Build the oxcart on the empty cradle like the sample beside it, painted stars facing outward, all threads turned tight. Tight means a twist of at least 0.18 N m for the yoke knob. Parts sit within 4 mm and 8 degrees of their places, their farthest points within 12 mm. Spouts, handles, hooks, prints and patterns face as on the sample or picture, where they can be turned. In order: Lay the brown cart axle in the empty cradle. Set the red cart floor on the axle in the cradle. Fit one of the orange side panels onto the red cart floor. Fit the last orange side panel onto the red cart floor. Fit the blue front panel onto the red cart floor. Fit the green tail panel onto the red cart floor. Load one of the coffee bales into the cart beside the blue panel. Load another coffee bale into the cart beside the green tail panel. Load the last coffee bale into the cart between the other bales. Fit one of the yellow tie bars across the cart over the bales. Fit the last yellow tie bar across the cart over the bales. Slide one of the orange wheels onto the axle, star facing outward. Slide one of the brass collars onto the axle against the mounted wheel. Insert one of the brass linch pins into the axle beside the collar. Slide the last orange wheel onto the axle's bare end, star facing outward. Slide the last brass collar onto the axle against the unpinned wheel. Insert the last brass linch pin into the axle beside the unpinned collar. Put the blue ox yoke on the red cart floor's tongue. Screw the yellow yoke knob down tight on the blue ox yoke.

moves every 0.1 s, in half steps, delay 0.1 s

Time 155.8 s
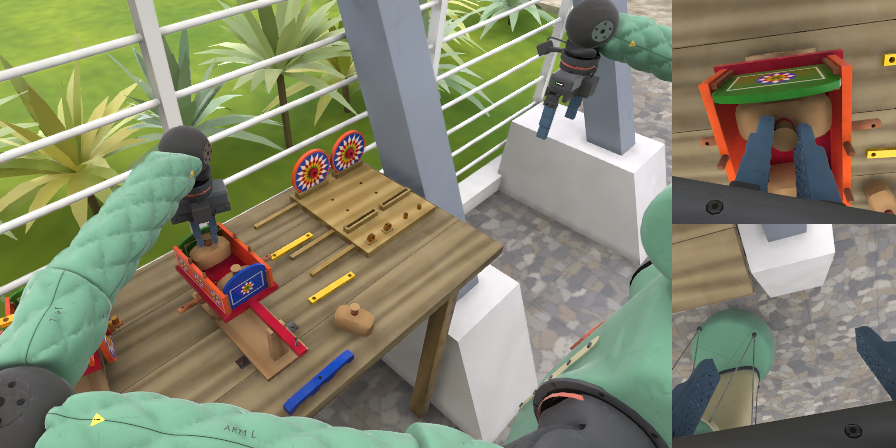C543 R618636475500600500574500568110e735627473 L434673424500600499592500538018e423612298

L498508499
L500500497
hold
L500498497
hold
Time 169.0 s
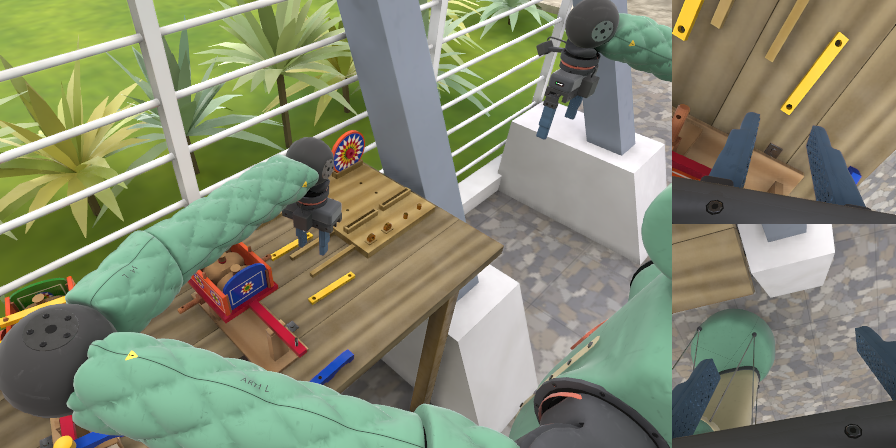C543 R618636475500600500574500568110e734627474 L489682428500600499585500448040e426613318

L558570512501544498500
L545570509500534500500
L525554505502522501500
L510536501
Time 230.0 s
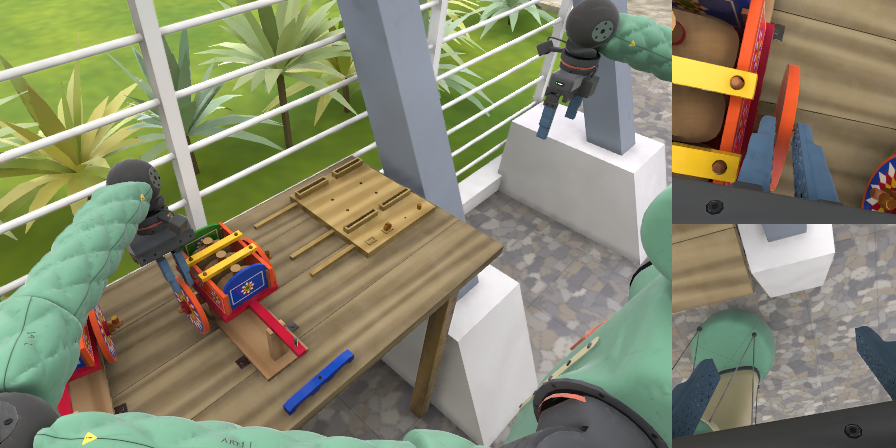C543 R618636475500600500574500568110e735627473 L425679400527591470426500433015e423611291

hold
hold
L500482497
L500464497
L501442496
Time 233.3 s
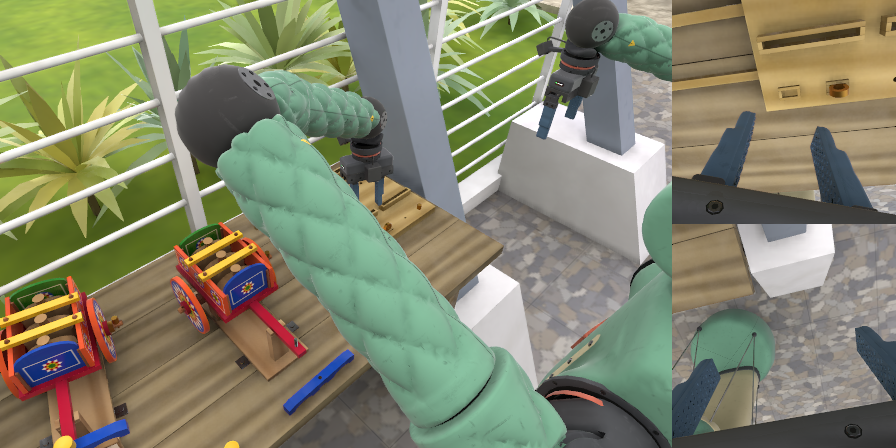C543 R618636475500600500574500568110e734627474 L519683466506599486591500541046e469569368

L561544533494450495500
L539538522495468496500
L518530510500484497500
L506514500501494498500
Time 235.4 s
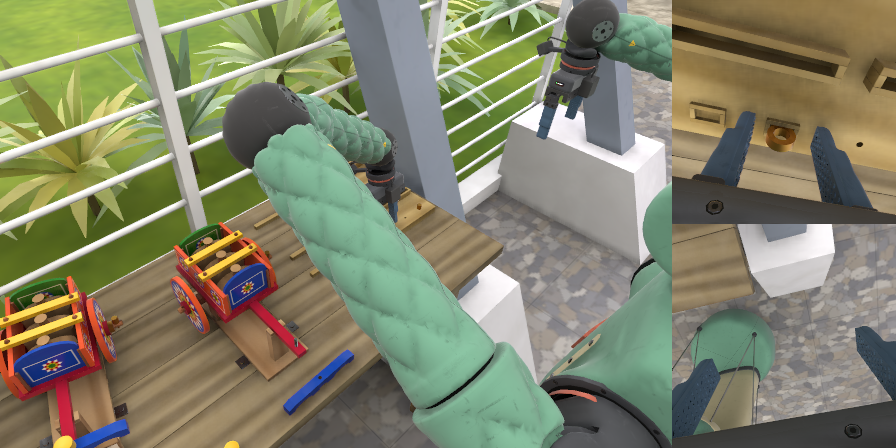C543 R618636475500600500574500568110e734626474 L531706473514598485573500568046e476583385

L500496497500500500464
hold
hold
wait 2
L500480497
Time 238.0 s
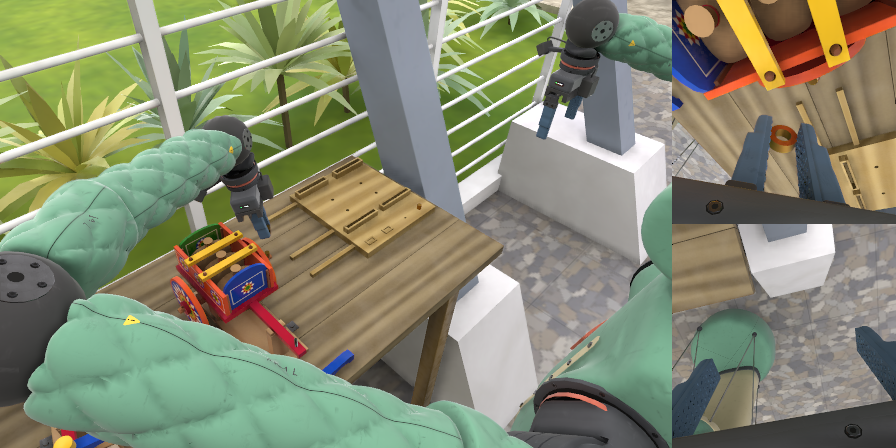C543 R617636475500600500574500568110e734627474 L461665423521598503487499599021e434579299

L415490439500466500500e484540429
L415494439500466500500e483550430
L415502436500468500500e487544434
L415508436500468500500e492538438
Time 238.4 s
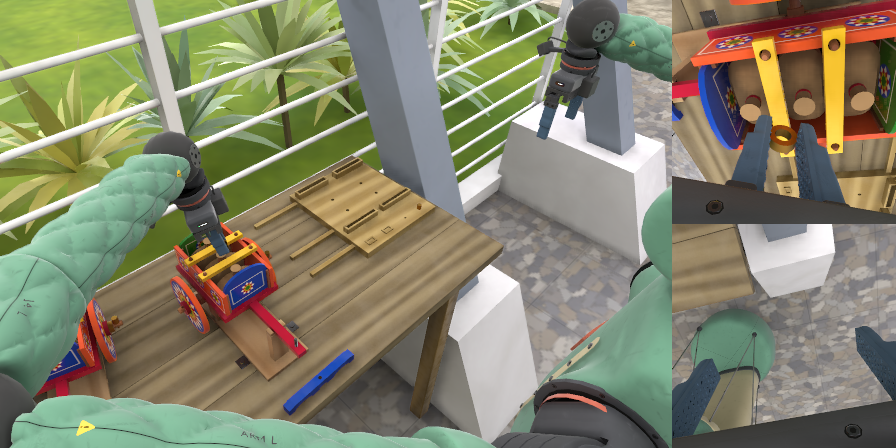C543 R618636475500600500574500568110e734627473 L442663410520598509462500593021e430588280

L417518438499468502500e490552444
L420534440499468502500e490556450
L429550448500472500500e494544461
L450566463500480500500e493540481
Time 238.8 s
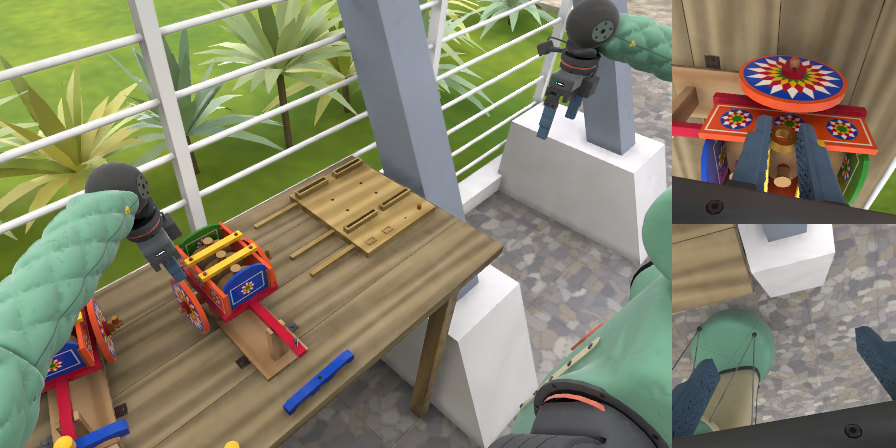C543 R618636475500600500574500568110e735627473 L424668397517598513440500580021e429598264

L468578476500488500500e488556490
L486562488e487548502
L495540496500498500500
L501514498
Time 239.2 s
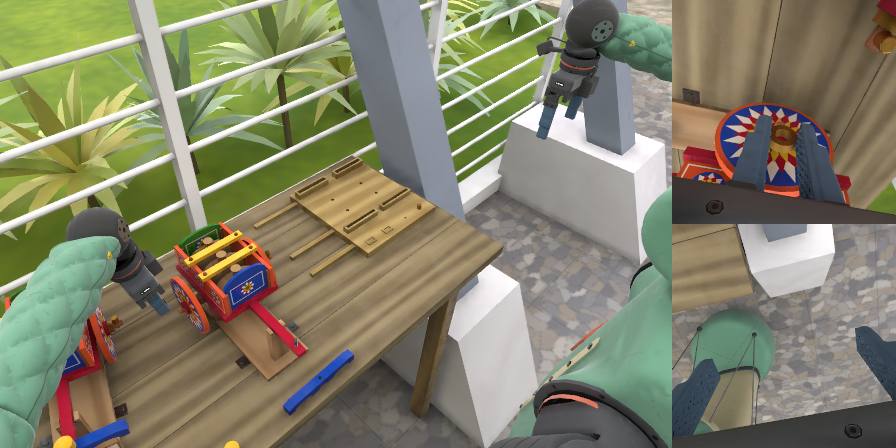C543 R617636475500600500574500568110e734627473 L415683391516598514433500574021e427609260

hold
hold
hold
hold
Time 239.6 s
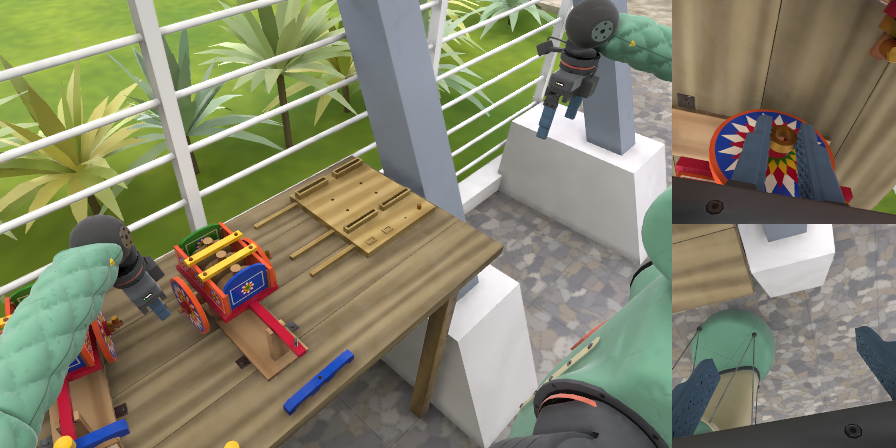C543 R617636475500600500574500568110e735627473 L416685391516598514432500574021e427609260

hold
L501498498
L503498500
hold
hold
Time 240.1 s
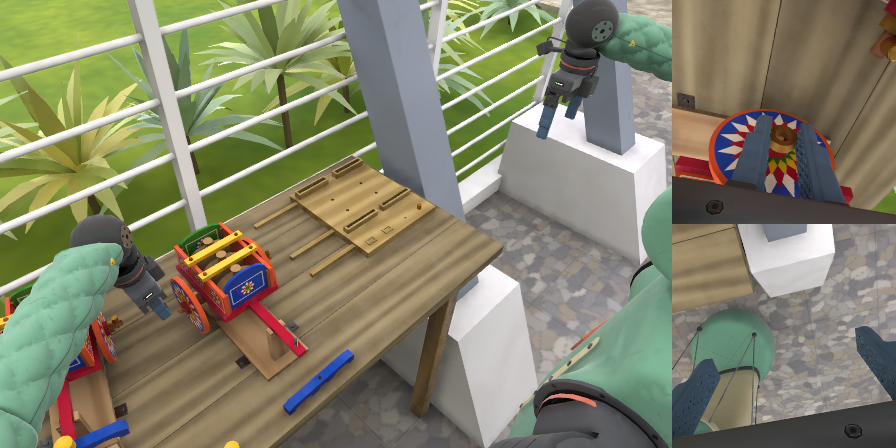C543 R617636475500600500574500568110e734627473 L416685391516598514432500574021e427609260

hold
L503510500
L505524504
L511532509
L515530513
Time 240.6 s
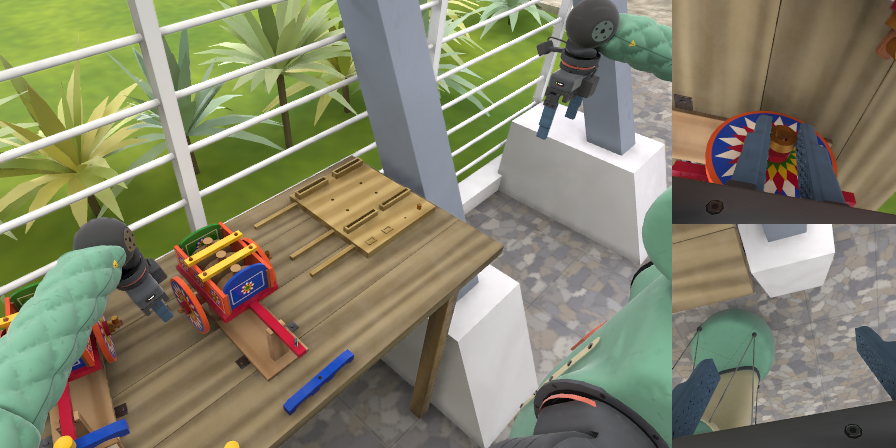C543 R617636475500600500574500568110e735627473 L416688392516598514432500574021e426610261

L514520512
L511504509
L510496506502500501500
L512496505
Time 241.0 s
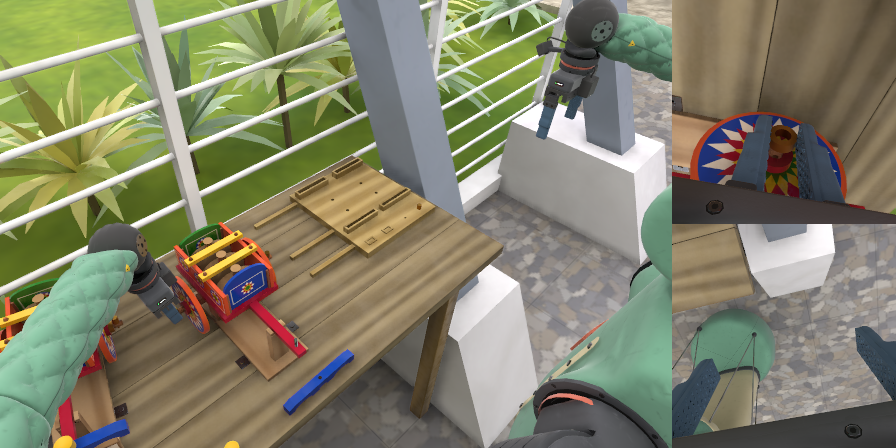C543 R617636475500600500574500568110e735627473 L419693395516598514432500574021e426611264

hold
hold
hold
L503496500
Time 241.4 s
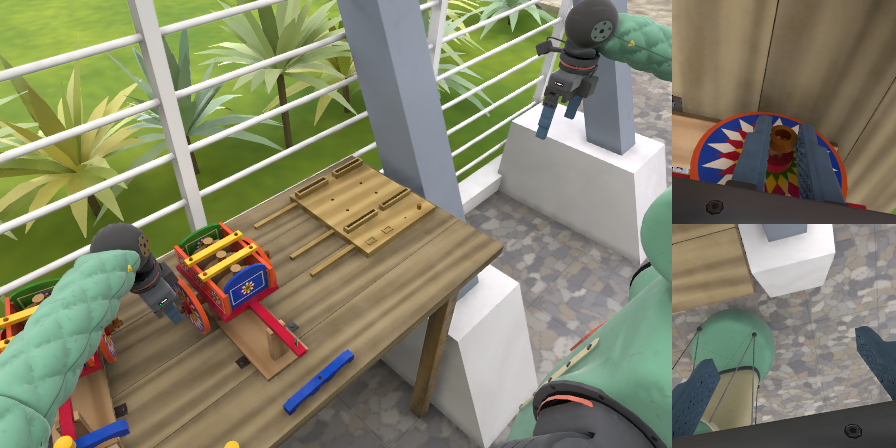C543 R617636475500600500574500568110e734627474 L419693394515598514432500574021e426611264

L497496495
L491496489
L486498486
L491498489
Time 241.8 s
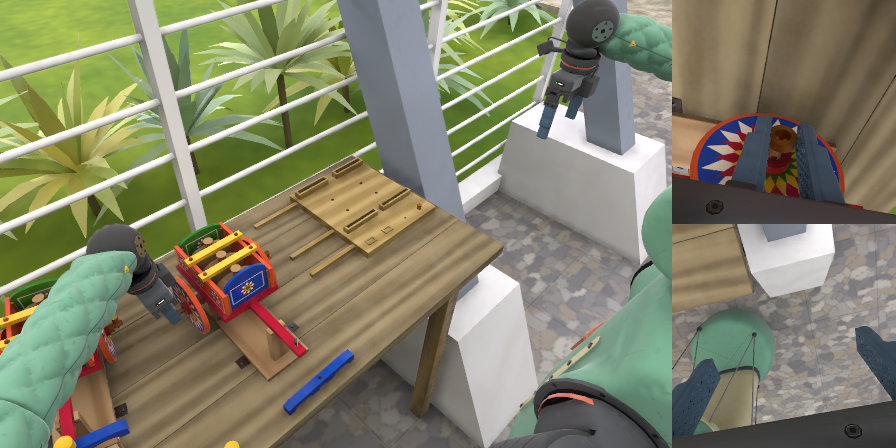C543 R618636475500600500574500567110e735627473 L418693394515598514432500574021e426612263

hold
hold
hold
L506496500
L512496502
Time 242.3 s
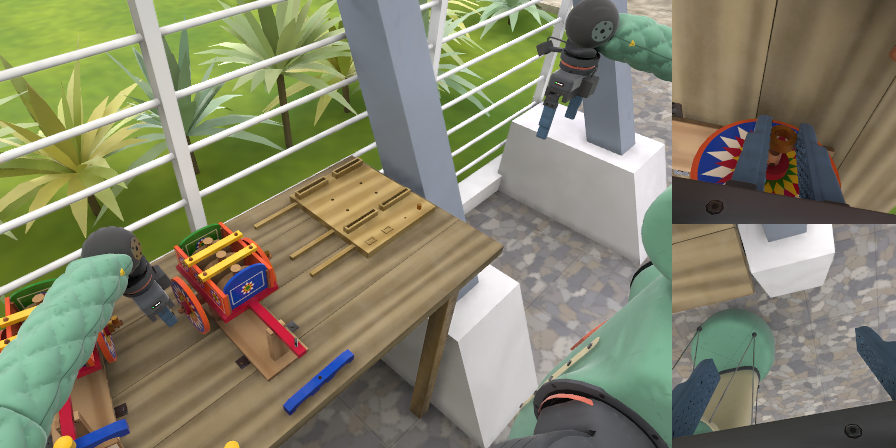C543 R617636475500600500574500568110e735627473 L417693393515598515432500574021e426612262

L513496503e499490517
L512496505e498492521
L510496506
L509498505
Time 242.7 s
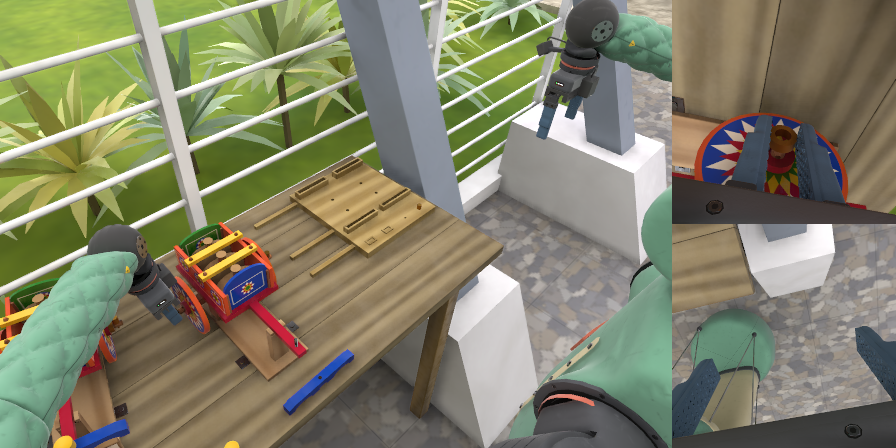C543 R617636475500600500574500568110e734627473 L419693394515598515432500574021e426611263

L505498504
hold
hold
hold
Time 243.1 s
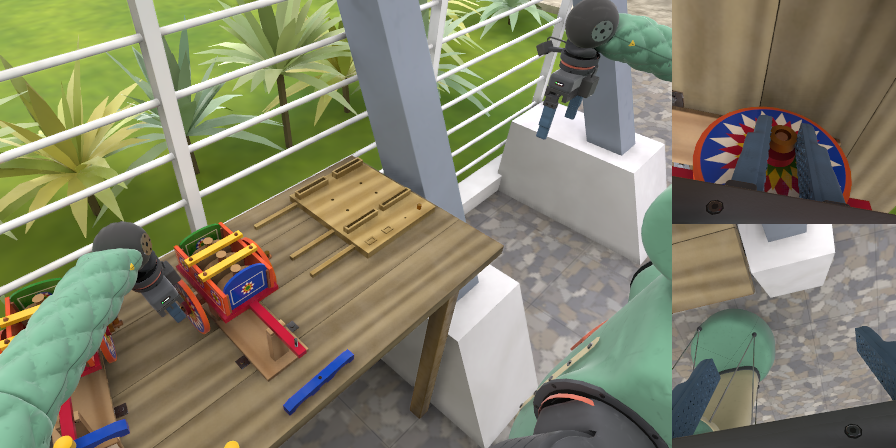C543 R617636475500600500574500568110e734627473 L420693395515598514432500574021e426611264

L507498504
L517498511
L520498514
L517496511
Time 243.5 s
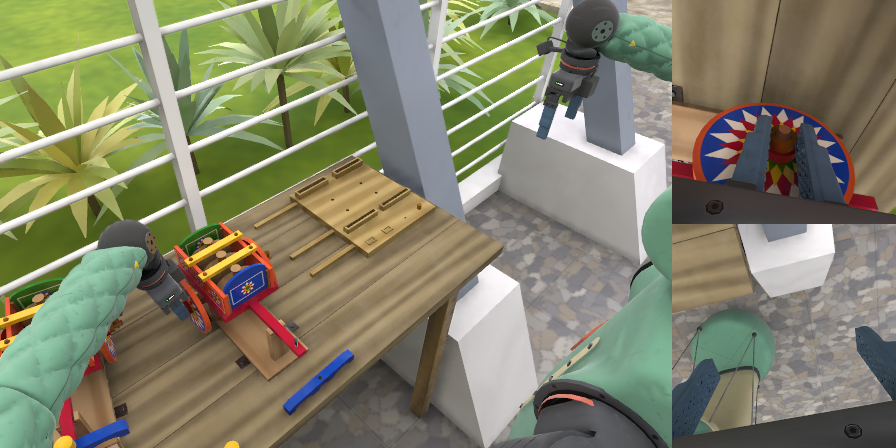C543 R617636475500600500574500568110e735627473 L422693397515598514432500574021e425610266

L512496508
L506498502500500500512
hold
hold
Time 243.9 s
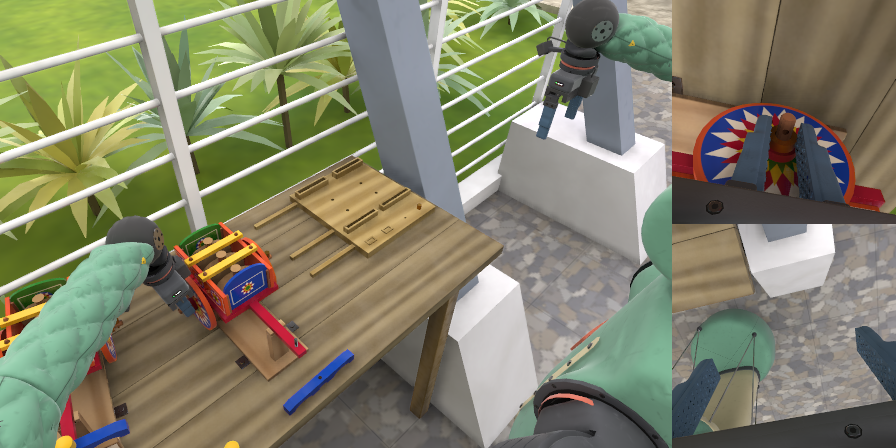C543 R617636475500600500574500568110e734627473 L424693398515598514432500573023e425610267

hold
hold
hold
hold
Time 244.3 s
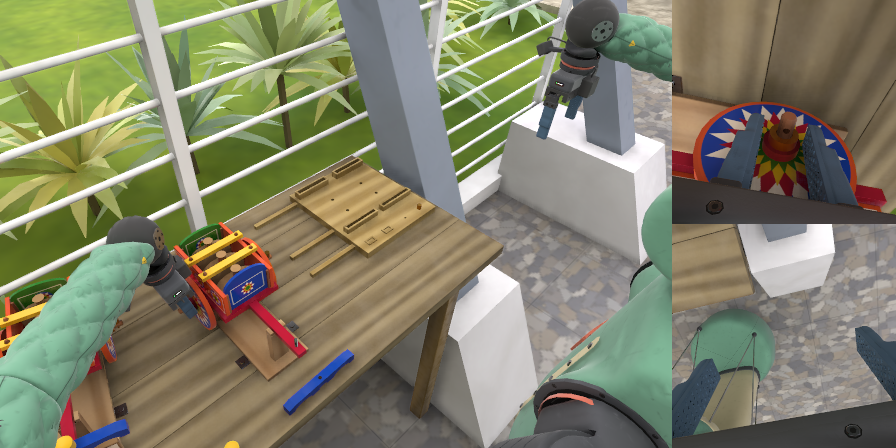C543 R617636475500600500574500568110e735627473 L424693399515598514432500574033e425610268

hold
hold
L500496497
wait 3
L497488495
L495474493
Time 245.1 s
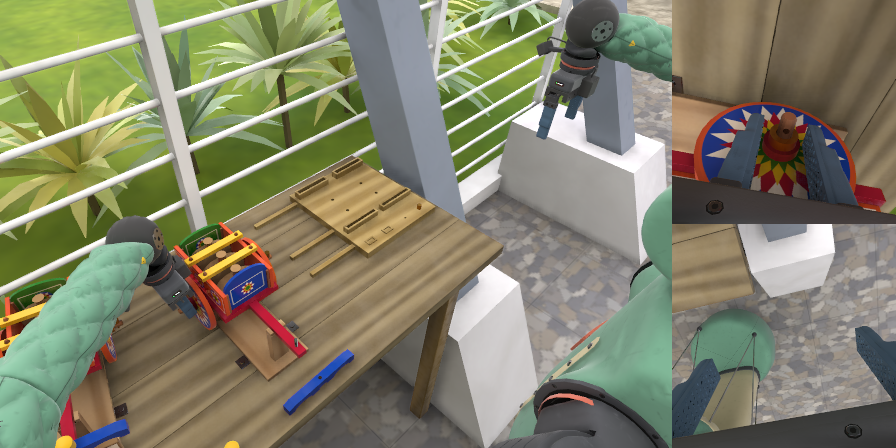C543 R617636475500600500574500568110e735627473 L424693398515598514432500574033e425610267

L497450495
L500430497e505478504
L501424496e506472505
L504420501e506470505
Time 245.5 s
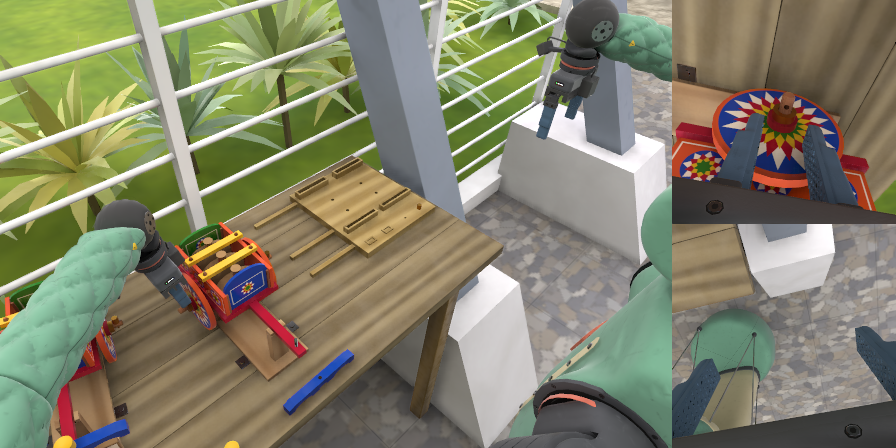C543 R617636475500600500574500568110e735627473 L423681398515598514432500574033e426607265

L519428511500504500500
L539436525499510502500
L559454539497514503500
L574472552497516503503
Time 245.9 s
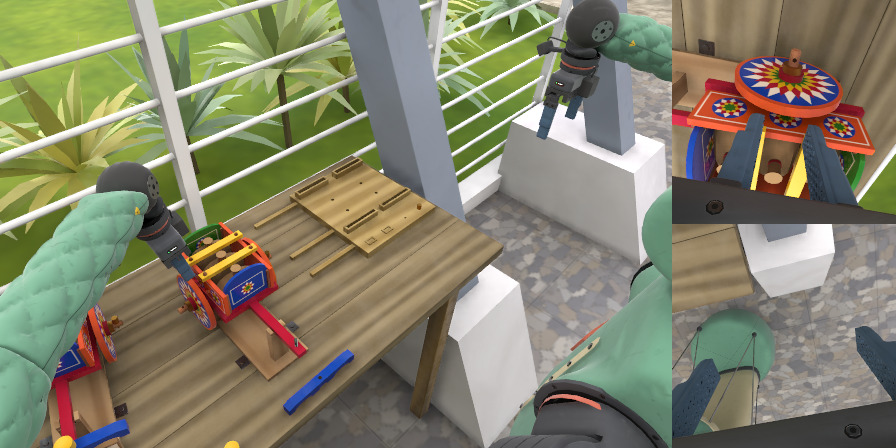C543 R617636475500600500574500568110e735627473 L429666402515598513436499577033e427601268

L584484558499518502500e500472581
L584492555499520502500e503472583
L584496555497520503500e503476589
L581500556497518503500e505482590
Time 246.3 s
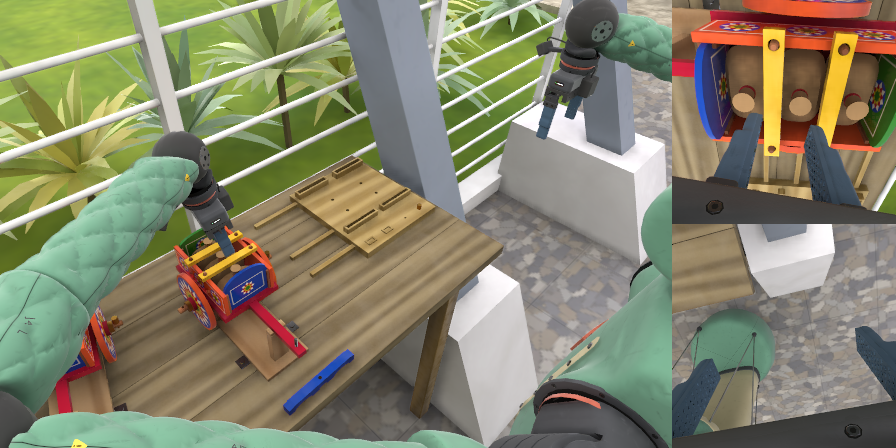C543 R618636475500600500574500568110e734627474 L447664415515599509448500585036e428594282

L581504556500518503500e508484593
L581506556500518503500
L586506557500520503500
L583510557497520503500
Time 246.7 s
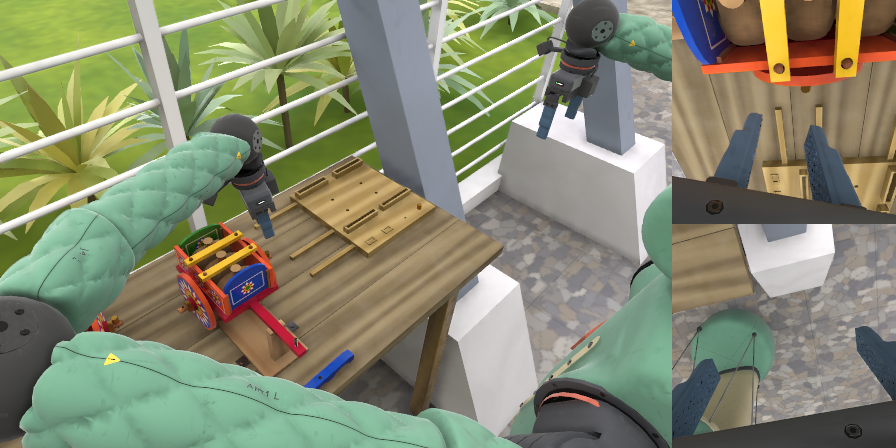C543 R618636475500600500574500568110e734627473 L466665428513599506460500592036e430589301

L583512557499518504500
L583512557500518503500e526492600
L583514557500520503500
L581514556500518503500
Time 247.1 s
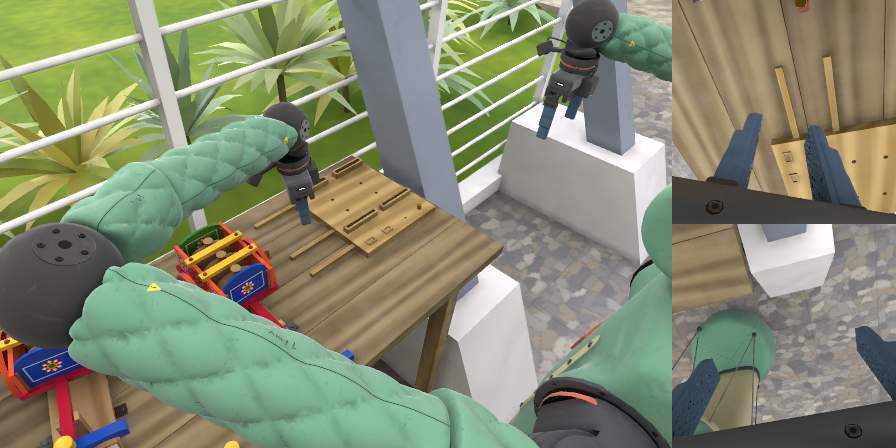C543 R618636475500600500574500568110e734627474 L484668442511599503474500597036e434587321

L580516554500518503500
L580514554500518503500
L581516556500518503500
L583518557502518504500e548510601
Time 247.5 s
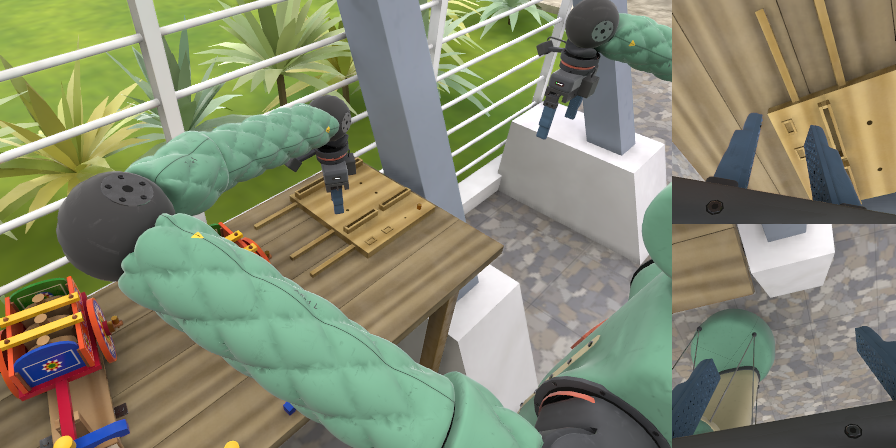C543 R618636475500600500574500568110e734627474 L502672455509600501488500599036e441586341

L580520554502518504500e552510596
L581520556500520503500e555514596
L579522556500518503500e555522593
L579522556502518504500
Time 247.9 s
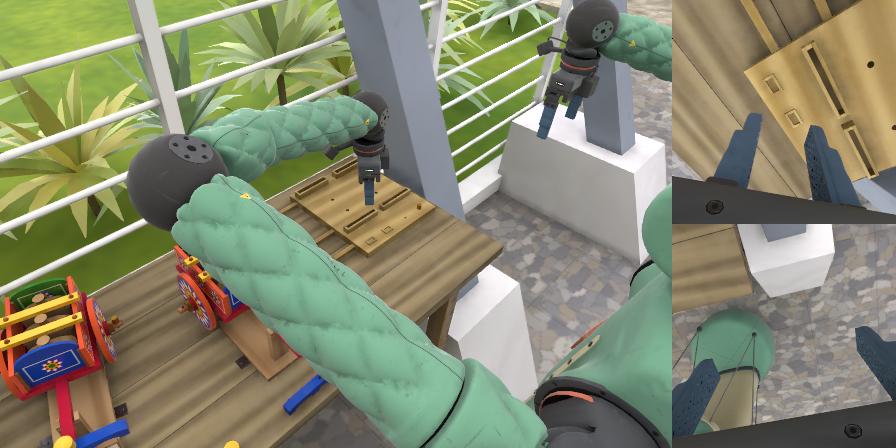C543 R618636475500600500574500568110e734627474 L520677468506600499503501600036e452587361

L579524556502518504500
L579526556502518504500
L578530553503518503500
L577530552503518503500
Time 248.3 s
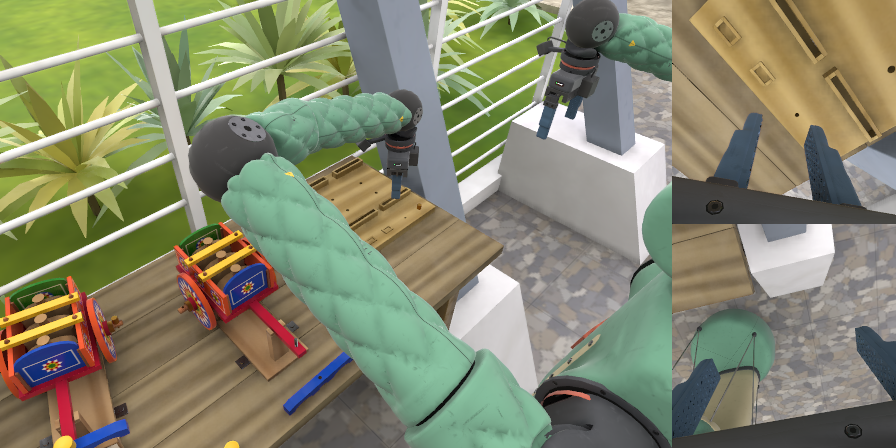C543 R618636475500600500574500568110e734627474 L538684481502600499517501599036e465592379

L571534549502516504500
L565536544502514504500
L542530528502510501500
L521522512
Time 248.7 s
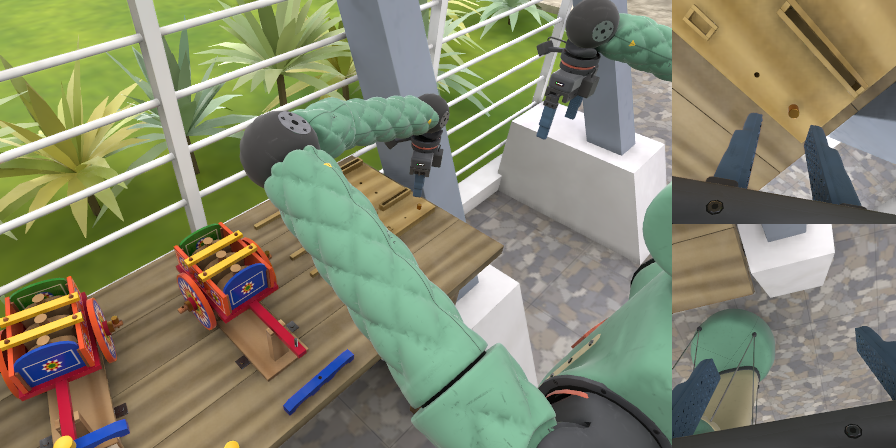C543 R618636475500600500574500568110e734626474 L553692492500600499528501596036e479598394

L506510502503502500500
hold
hold
hold
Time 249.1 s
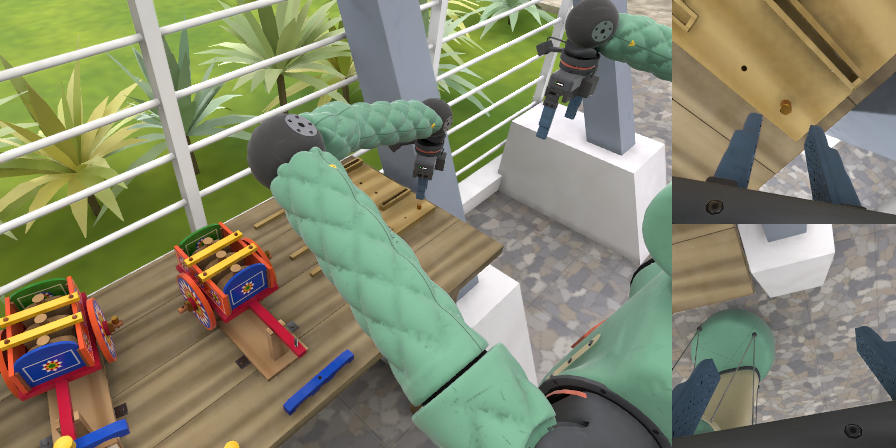C543 R617636475500600500574500568110e734626474 L554695493500600500530500596036e481600396

L501508498
L500522500
L498536499
L500544497
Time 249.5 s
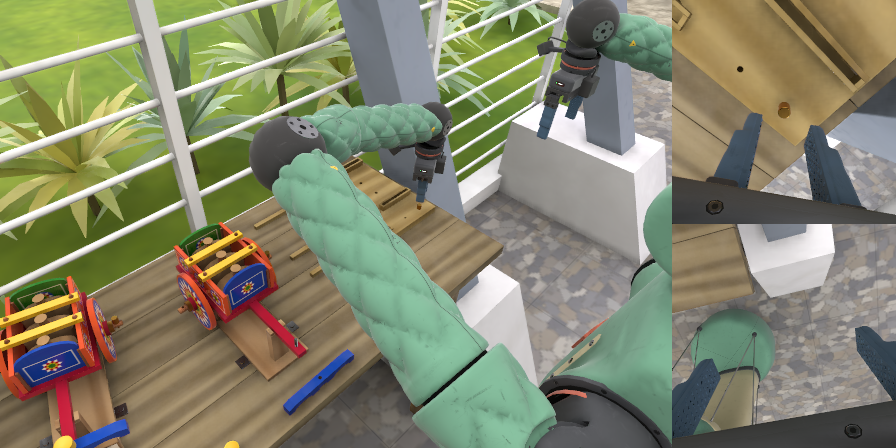C543 R618636475500600500574500568110e734626474 L555698493500600500530500596036e481602397

L500540497
L500526497
L500512497
L500504497
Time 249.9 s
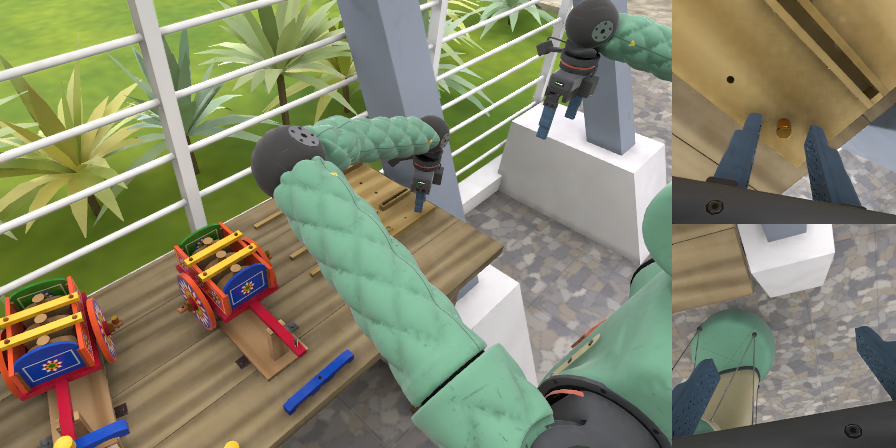C543 R618636475500600500574500568110e734626474 L554706493500600500530500596036e481607399

hold
L498498496500500500464
hold
L500496497
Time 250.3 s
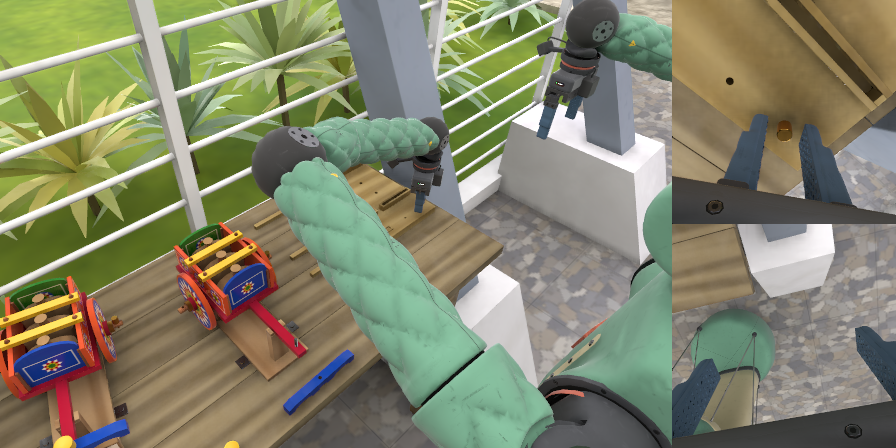C543 R618636475500600500574500568110e734626474 L554707493500600500530500596016e481607399

hold
hold
hold
L500488497
L500480497
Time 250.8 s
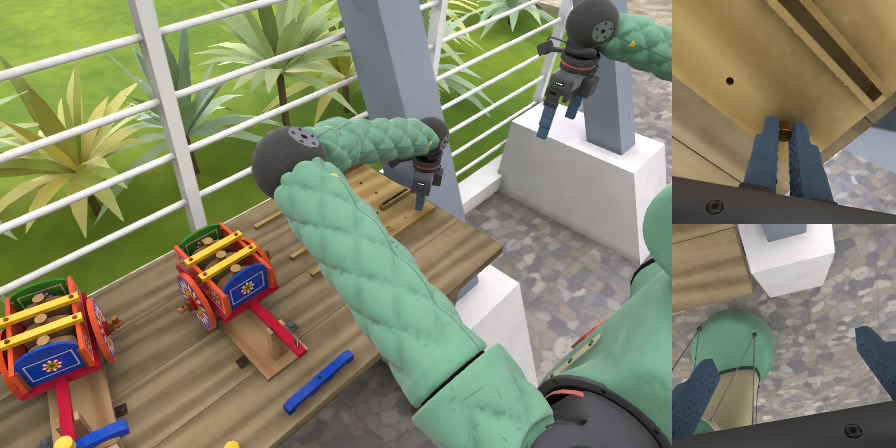C543 R618636475500600500574500568110e734626474 L554707493500600500530500596010e481607399

L500464497
L497450495
L479438482500496500500
L457434467500490500500
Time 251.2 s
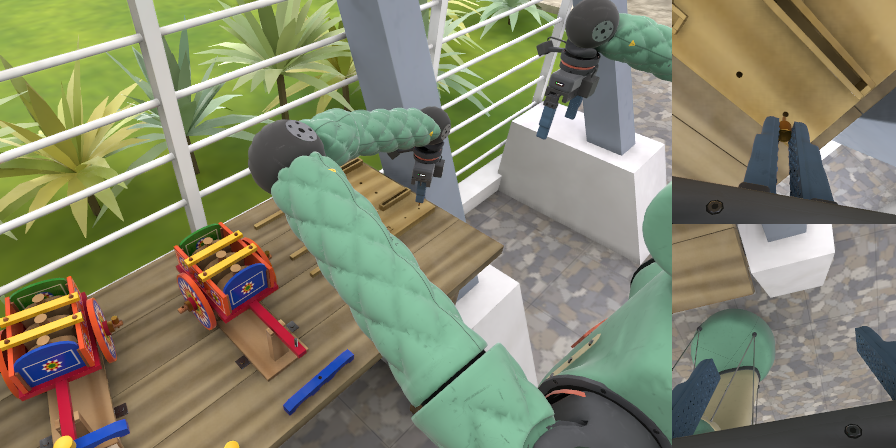C543 R618636475500600500574500568110e734626474 L553698492500600500529500596010e481603397

L438438453500486500500e458464454
L427444444500484500500e451464446
L423452440498482499500e448470441
L420458440498482499500
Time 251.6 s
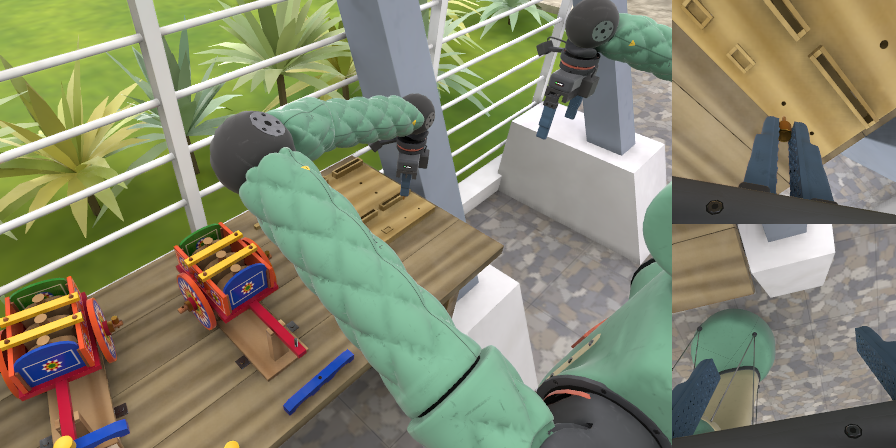C543 R617636475500600500574500568110e734626474 L540686482500600501519499598010e470593385

L417460438500480500500
L420462440499480502500
L418464439499482502500
L417466438500482500500
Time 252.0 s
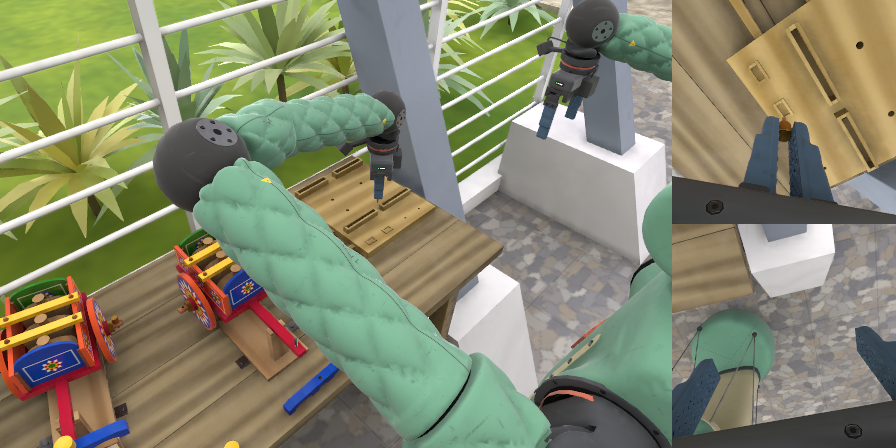C543 R618636475500600500574500568110e734627474 L522678469500600500504500600010e458586369

L415468436500480500500
L415470436498480499500
L415472436497482500500
L417472438499482502500e468490426
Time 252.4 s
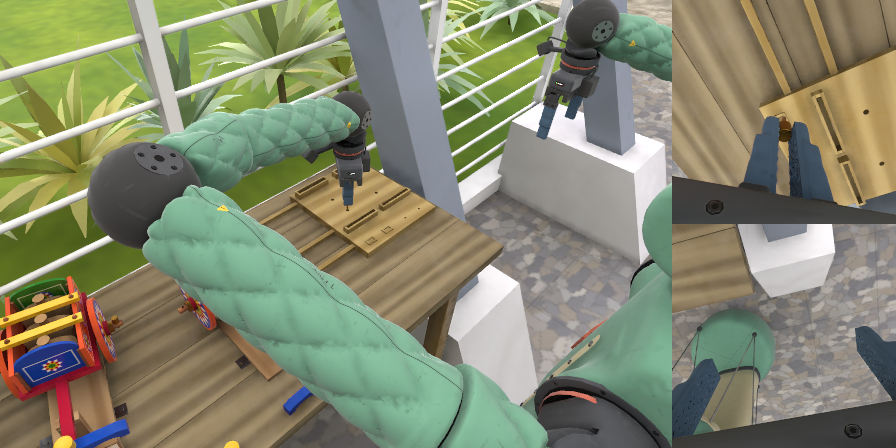C543 R617636475500600500574500568110e734627474 L503672456501600500489500599010e447583350

L419472437500480500500e472490424
L418474436500480500500
L414476435500482500500
L415478436500482500500
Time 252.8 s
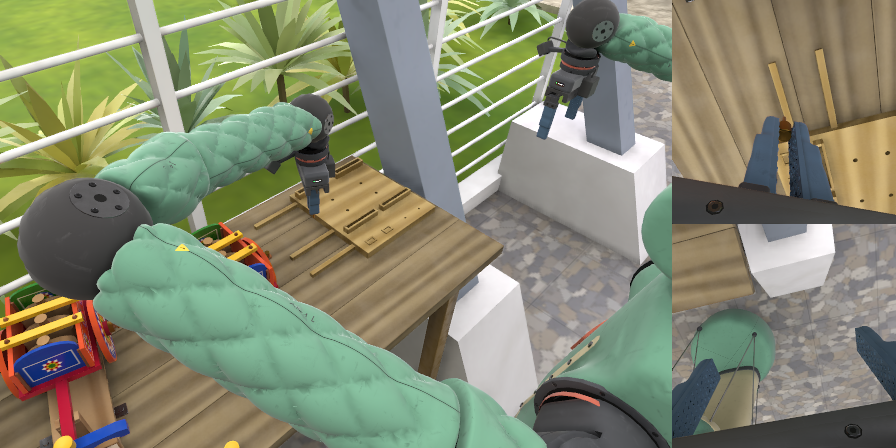C543 R618636475500600500574500568110e734627474 L485666442500600500475500597010e440580330

L415480436499480502500
L415480436499480502500e483504428
L415482436500480500500e484506429
L414484435500480500500e486510430
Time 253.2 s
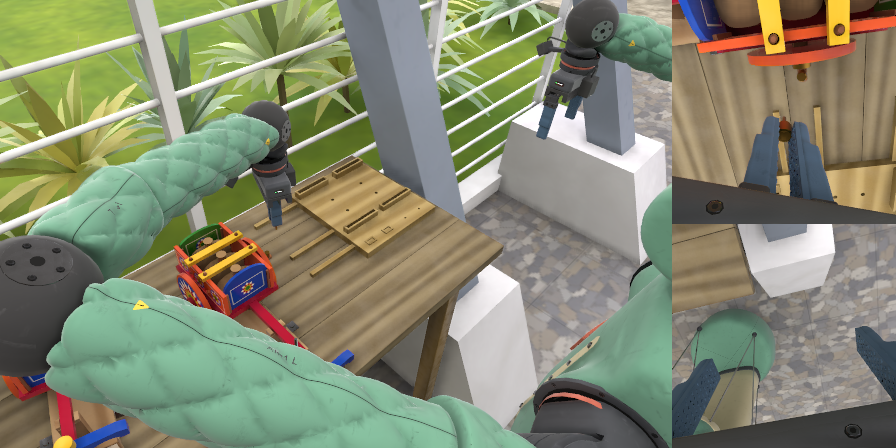C543 R617636475500600500574500568110e734627474 L466663429500600500461500592010e435581311

L412486434500480500500e487516432
L414490435499480502500e489518436
L414492435499480502500e489520438
L414496435500480500500e491522440
